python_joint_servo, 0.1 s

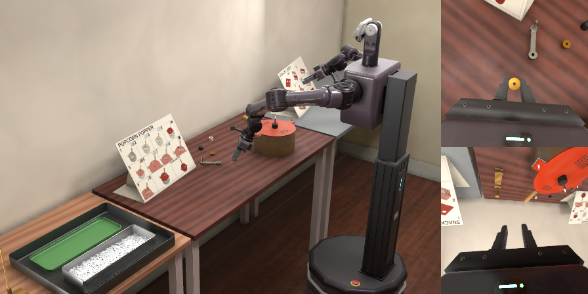R joints 29 69 -11 141 -69 -30 117, 488 -195 1117, 78 26 -56, -31 95 0, 30. L joints 95 53 -124 94 -51 -25 -20, 561 356 850, 38 24 -89, 52 -85 -1, 24. Torso joints 748. Base. Camera -954 2463 2146, 55 -72 -43, -80 -60 0
right.servo_j([0.501, 1.205, -0.197, 2.462, -1.196, -0.526, 2.043])
right.gripper.move(0.030)
left.servo_j([1.654, 0.921, -2.159, 1.634, -0.894, -0.430, -0.354])
left.gripper.move(0.024)
torso.move(0.748)
base.move(0.000, 0.000, 0.000)

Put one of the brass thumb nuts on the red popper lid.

right.servo_j([0.505, 1.203, -0.199, 2.460, -1.200, -0.526, 2.044])
left.servo_j([1.716, 0.945, -2.149, 1.789, -0.959, -0.433, -0.376])
left.gripper.move(0.000)
